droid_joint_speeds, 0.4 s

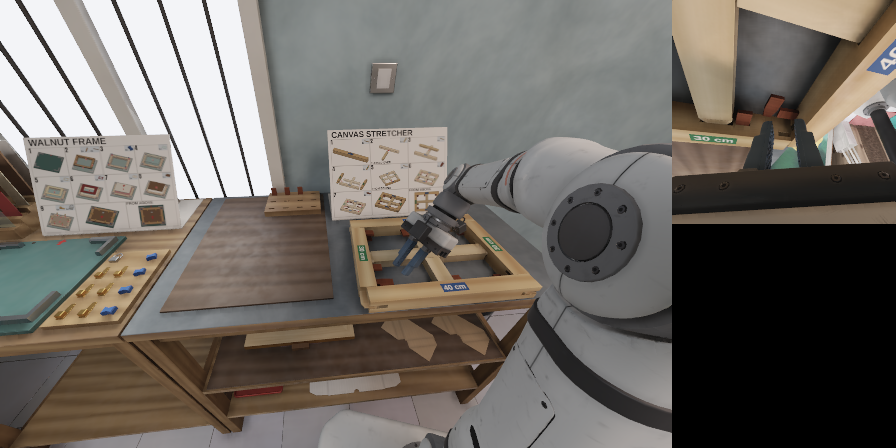R joints 3 5 112 26 88 42, 400 76 62, -35 45 -82, -79 -61 0, 22. Torso joints 255. Base. Camera 10 166 461, 79 15 -60, 18 -98 0

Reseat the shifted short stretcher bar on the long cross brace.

[0.00, 0.00, -0.04, -0.02, 0.03, -0.01, 0.80, 0.000, 0.000, 0.000, 0.000]
